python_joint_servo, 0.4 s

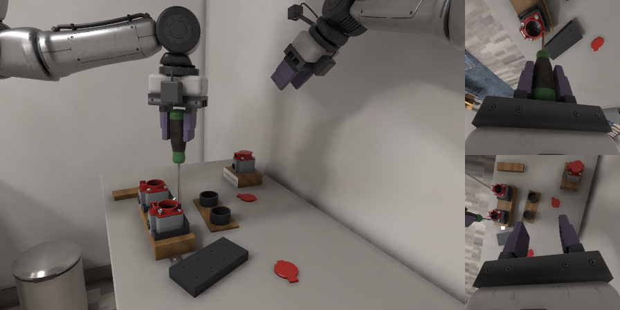R joints -19 37 -16 132 50 -62 -34, 294 -175 346, 29 60 -74, 91 -42 1, 50. L joints -11 12 -65 118 -1 -103 75, 111 -10 246, -6 -1 -100, 18 -98 0, 29. Torso joints 691. Base. Camera -353 -271 372, 91 30 -30, 33 -94 4
right.servo_j([-0.336, 0.653, -0.276, 2.304, 0.867, -1.090, -0.592])
right.gripper.move(0.050)
left.servo_j([-0.190, 0.209, -1.132, 2.052, -0.026, -1.802, 1.314])
left.gripper.move(0.029)
torso.move(0.691)
base.move(0.000, 0.000, 0.000)

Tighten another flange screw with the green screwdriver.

right.servo_j([-0.336, 0.654, -0.275, 2.304, 0.868, -1.091, -0.592])
left.servo_j([0.098, 0.278, -1.436, 2.036, 0.169, -1.814, 0.660])
left.gripper.move(0.000)
